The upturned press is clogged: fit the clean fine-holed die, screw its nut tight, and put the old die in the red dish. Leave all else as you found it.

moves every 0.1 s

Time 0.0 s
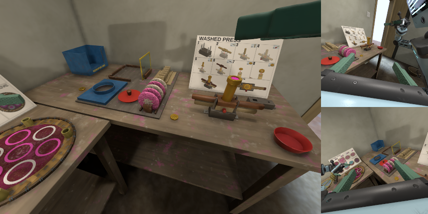C539 R532507298430520569571512569110e621555258 L429542290595507530529507405110e366504205

hold
R500498500 L500498500
R500493499e498495500 L500493500e494506495
R500487499e498489499 L500487499e490507492
R499482499e498484498 L499482499e491502493
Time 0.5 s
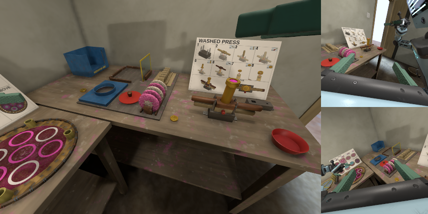C539 R532507299430520569571512569110e621556260 L429542291595507530529507405110e365510204

R500478499e497480500 L500478500500500500500e493497494
R500474500501500500500e496478501 L501474500e494495494
R500475500e497478500 L500475500e495492495
R500480500e499481498 L499480500e496490498
R500481500e499482498 L500481500501500500500e496490499
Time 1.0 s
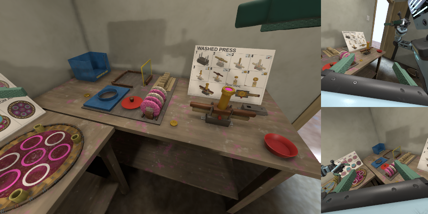C539 R532505301430520569571511569110e620555262 L429540294595507530529507405110e362517205

R500482500e499482498 L500482500e496490499
R500481500e499481498 L500481500e496489498
R501481500e499481497 L500481500e496489499
R500480499e499480497 L500480500e496488499
R500480500e499480497 L500479500e496487499
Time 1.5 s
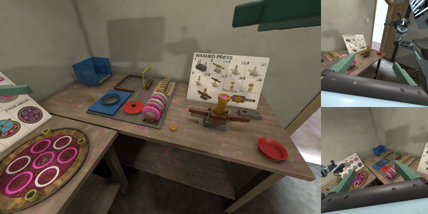C539 R533505304430520569571512569110e620556264 L430540297595507530529508405110e360523207

R500478500e499479497 L500478500e496486499
R500478500e499478496 L500478500e496486499
R500480500e499479495 L500480500e496486500
R500480500e499480494 L500481500e496486500
R501481500e499480493 L500481500e496486500
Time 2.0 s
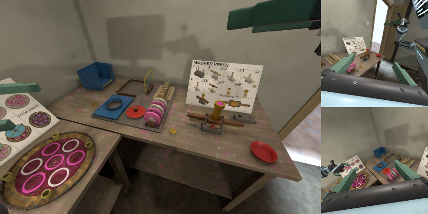C539 R533506309430520569571512569110e620558266 L430541301595507530529508405110e359528211

R501484501e500483492 L500483500e495487501
R500490502e500488491 L501489501499500500500e495488502
R500497502499500500500e500495494
R501502502 L500501501
hold
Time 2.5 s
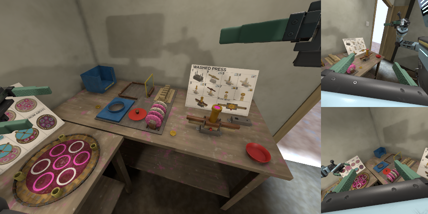C539 R534511314430520568571513569110e621561266 L431546306595507530529507405110e358531216

L500498500
R499497499
hold
B501498500
B504494498
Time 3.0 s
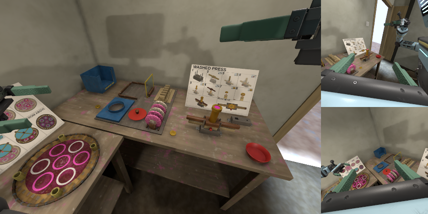C539 R534511313430520568571512569110e621560267 L431545306595507530529507405110e358531216

B509488496
B514482495
B517477494
B520473492
B522469491
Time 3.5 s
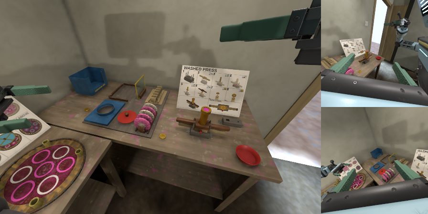C539 R534511313430520569571512569110e619560266 L431545306595507530529507405110e356531215

B524466490
B525465490
B525465490
B524466490
B523468491
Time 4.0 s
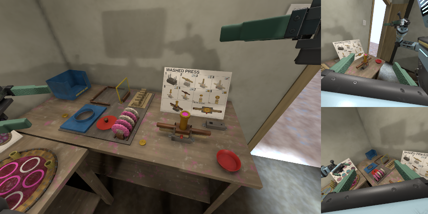C539 R534511313430520568571512569110e619560266 L431545306595507530529507405110e356531215

B521471492
B518475493
B515480494
B511485495
B507491497
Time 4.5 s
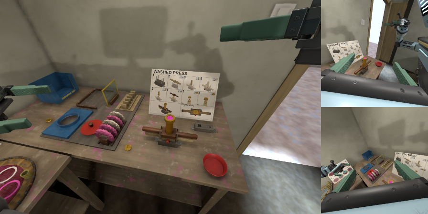C539 R534511313430520568571512569110e620560266 L431545306595507530529507405110e357531215

hold
hold
hold
hold
hold
